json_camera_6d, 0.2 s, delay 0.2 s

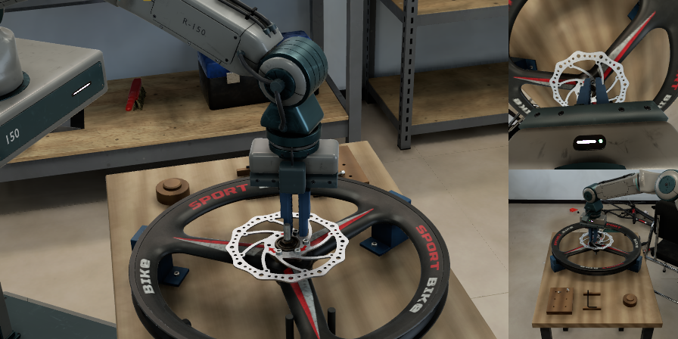R 56 75 1135, 4 86 51, 99 2 -12, 9. Camera 745, -5 -86 -50
{"arm": {"position": [0.056, 0.075, 1.135], "rotation": [0.113, -0.507, 0.854, 0.993, 0.020, -0.119], "gripper": 0.009}}

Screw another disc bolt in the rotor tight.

{"arm": {"position": [0.056, 0.075, 1.135], "rotation": [0.570, -0.438, 0.695, 0.820, 0.256, -0.511], "gripper": 0.000}}
